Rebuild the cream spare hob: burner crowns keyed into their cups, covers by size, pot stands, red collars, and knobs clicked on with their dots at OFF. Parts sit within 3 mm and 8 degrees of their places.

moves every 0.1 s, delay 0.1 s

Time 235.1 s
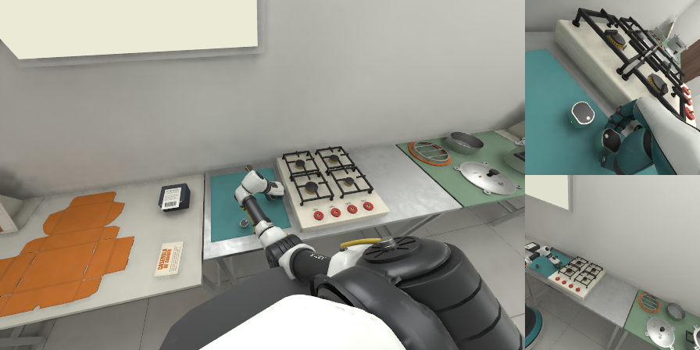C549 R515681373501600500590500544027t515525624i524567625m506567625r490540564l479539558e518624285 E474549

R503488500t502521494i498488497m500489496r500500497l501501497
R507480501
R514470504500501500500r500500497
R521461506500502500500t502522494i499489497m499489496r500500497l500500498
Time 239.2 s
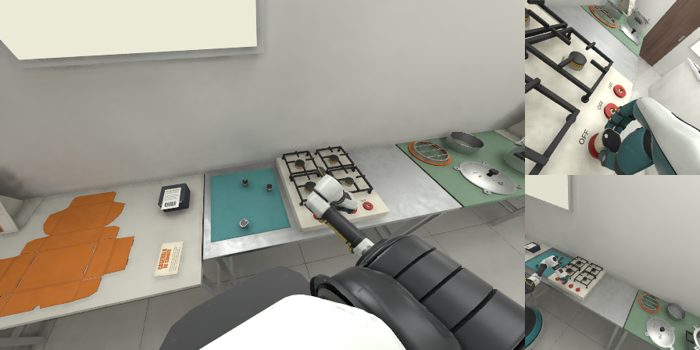C549 R582664347502600501598498519026t515525624i524567625m506566625r490543556l478542551e587618266 E474549

R499503500
R498504500
R498503500
R499502500
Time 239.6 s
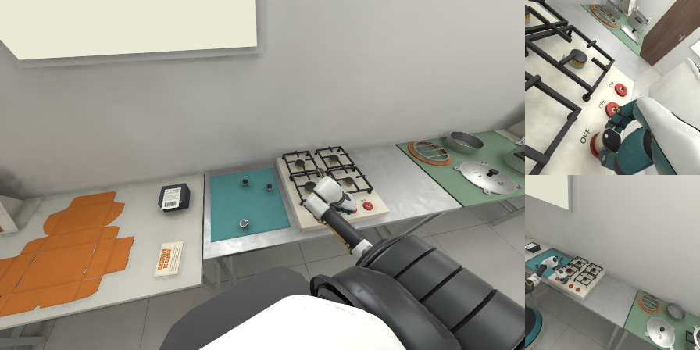C549 R582666347502600501598498519026t515525624i524567625m506567625r490543556l478542551e586618266 E474549

hold
R499499501
R499497501t504522494
hold
hold
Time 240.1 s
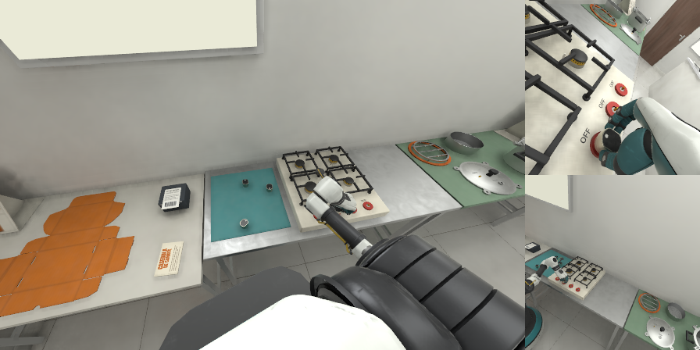C549 R582666347502600501598498519026t515525624i524566625m506566625r490543556l478542551e586618266 E474549

R498496501t502517496i499492498m500492498
Rt501506499i500497499m500497499
Rt500499500i500501500m500501500
Rt500497500i500503500m500503500
Rt500495500i500505500m500505500
R499497500t500488499i500514499m500513499r500498503l500498504
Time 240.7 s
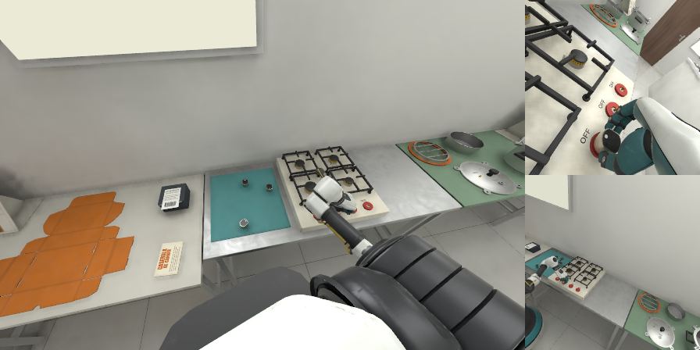C549 R582665347502600501598498519033t515522625i524570626m506570626r490543556l478542551e586618266 E474549

R499495499t500491500i500511500m500511500r500497504l500499503
R498493500m500507500r500499505l501498506
R493487502500497500500t500499500i500501500r500499503l501499503
R486482506500494500500l500500502
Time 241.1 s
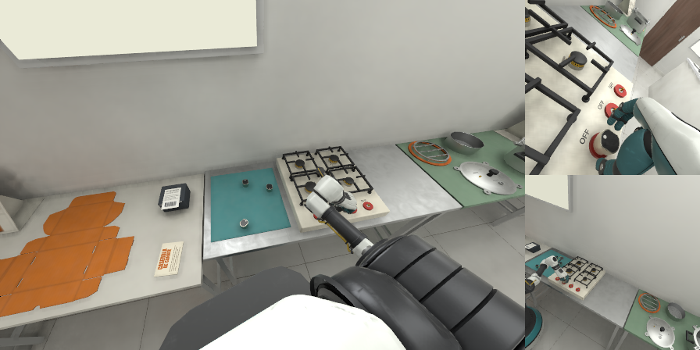C549 R581663347502600501598498520052t515513625i524581625m506580626r490541561l479539556e587618267 E474549

R472478513500488500500r500500502l500500502
R459479519499483500500r500500502
R445482526500476500500
R437487529500472500500r500500502l500500502
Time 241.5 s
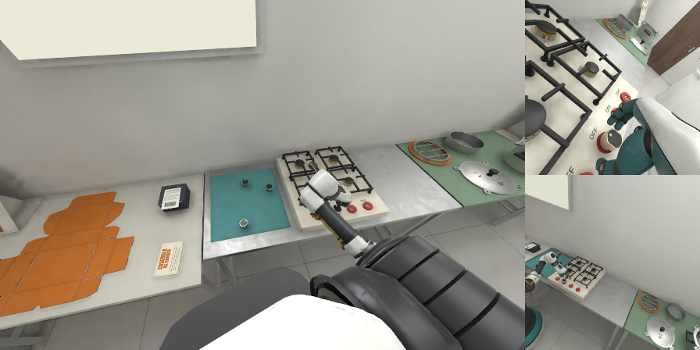C549 R568655354501600501591499540051t515513624i524580625m506580626r490541563l478539558e574624270 E474549

R432491532500470500500r500500502
R432494532500470500500r500500502
R433498532500470500500l501500501
R434503531500470500500r500500501
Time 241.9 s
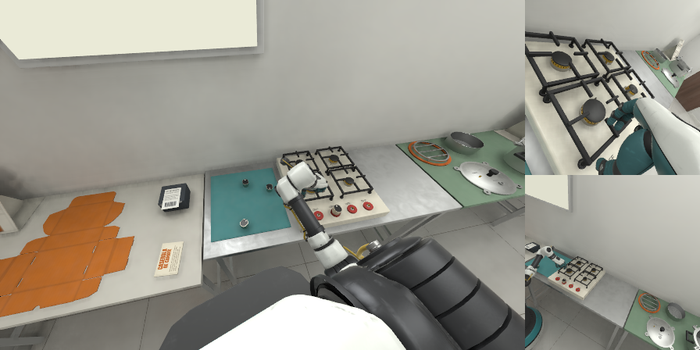C549 R543653366501600501569499573051t515513624i524580625m506580626r490541565l478539559e548630275 E474549

R434508531500470500500
R434513531501470500500
R434518530501470501500
R435521530500470501500
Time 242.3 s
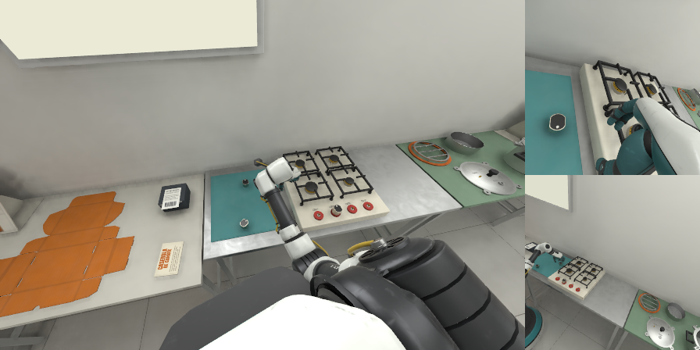C549 R517658378501600501535499594051t515513624i524580625m506580626r490541566l479539560e530629280 E474549

R435522530500471501500
R436523530500471501500
R439525528501473501500
R445525526501475501500
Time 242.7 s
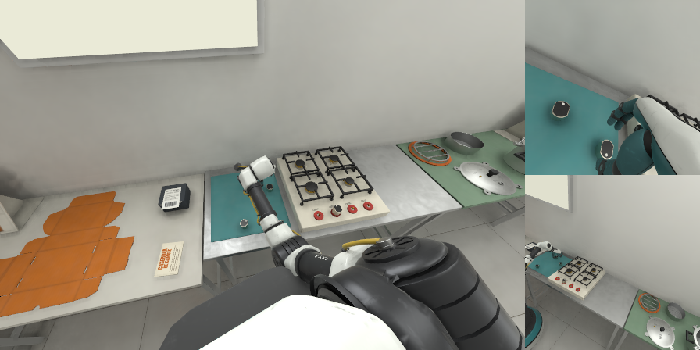C549 R495666388501600500502500600051t515513624i524580625m506580626r490541566l479539560e518622289 E474549

R456522520500480501500
R468517514500485501500
R483512507500492501500
R493507502501496501500
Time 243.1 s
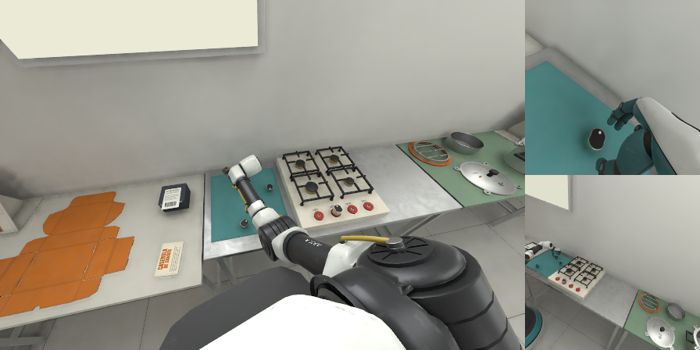C549 R479673395500600500477500597051t515513624i524580625m506580626r490541566l479539560e512615298 E474549

hold
hold
hold
hold
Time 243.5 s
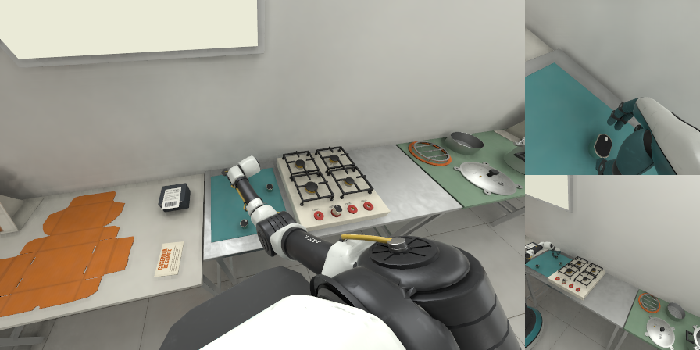C549 R478675396500600501475499597051t515513624i524580625m506580626r490541566l479539560e512615298 E474549

R500499499
hold
R500500499500501500500
R500504498
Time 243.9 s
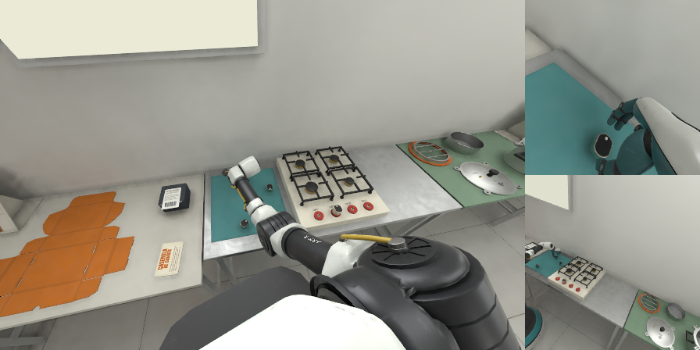C549 R478675396500600500475499597051t515513624i524580625m506580626r490541566l479539560e512615298 E474549

R501508497499502499500
R501510497
R500509498
R500509498
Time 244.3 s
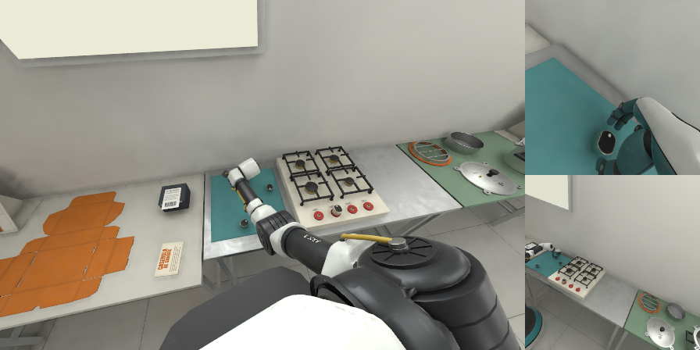C549 R479679396500600499477501597051t515513624i524580625m506580626r490541566l479539560e511614299 E474549

R500507499
R500504499
R500501499
hold
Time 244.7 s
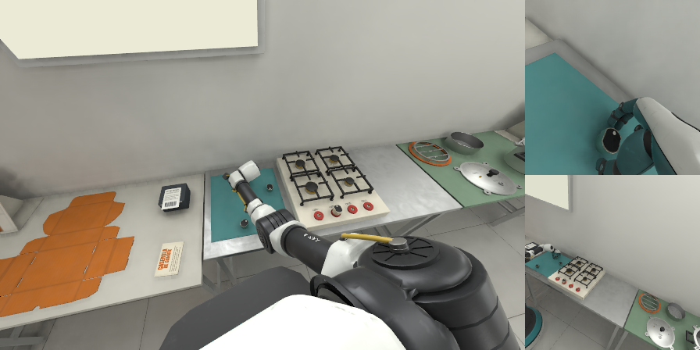C549 R479682395500600499477501597051t515513624i524580625m506580626r490541566l479539560e511613300 E474549

hold
hold
hold
R500498498
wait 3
